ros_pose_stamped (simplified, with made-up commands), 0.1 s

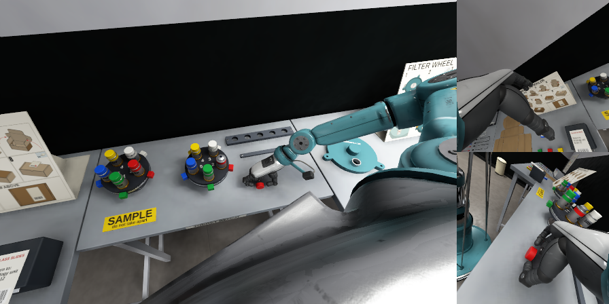R 282 -275 10, -14 8 -99, 49 87 0, 27, tips 16 18 106, 16 76 107, 6 44 74. L 446 351 529, 0 0 -100, -100 0 0, 96, tips 15 12 123, 21 -106 124, 4 -106 125. Base. Head -31 54. Camera 104 -38 589, 51 -31 -81, -52 -85 0
right_pose: {position: {x: 0.2816, y: -0.2754, z: 0.0101}, orientation: {x: -0.255, y: -0.964, z: -0.019, w: 0.076}}
right_gripper: {position: 0.0271}
right_thumb: {thumb_x: 0.0161, thumb_y: 0.0177, thumb_z: 0.1064}
right_index: {index_x: 0.0164, index_y: 0.0761, index_z: 0.1075}
right_middle: {middle_x: 0.0060, middle_y: 0.0436, middle_z: 0.0741}
left_pose: {position: {x: 0.4456, y: 0.3509, z: 0.5285}, orientation: {x: 0.707, y: -0.707, z: 0.000, w: 0.001}}
left_gripper: {position: 0.0960}
left_thumb: {thumb_x: 0.0151, thumb_y: 0.0120, thumb_z: 0.1231}
left_index: {index_x: 0.0212, index_y: -0.1056, index_z: 0.1242}
left_middle: {middle_x: 0.0041, middle_y: -0.1062, middle_z: 0.1253}
base: {forward: 0.0000, left: 0.0000, turn_left: 0.000}
head: {pan: -0.546, tilt: 0.939}

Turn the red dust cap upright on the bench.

right_pose: {position: {x: 0.2816, y: -0.2753, z: 0.0112}, orientation: {x: -0.255, y: -0.967, z: -0.005, w: 0.012}}
right_gripper: {position: 0.0277}
right_thumb: {thumb_x: 0.0157, thumb_y: 0.0170, thumb_z: 0.1063}
right_index: {index_x: 0.0163, index_y: 0.0764, index_z: 0.1073}
right_middle: {middle_x: 0.0060, middle_y: 0.0439, middle_z: 0.0742}
left_pose: {position: {x: 0.4458, y: 0.3509, z: 0.5285}, orientation: {x: 0.707, y: -0.707, z: 0.000, w: 0.001}}
base: {forward: -0.0002, left: -0.0001, turn_left: 0.000}
head: {pan: -0.543, tilt: 0.938}
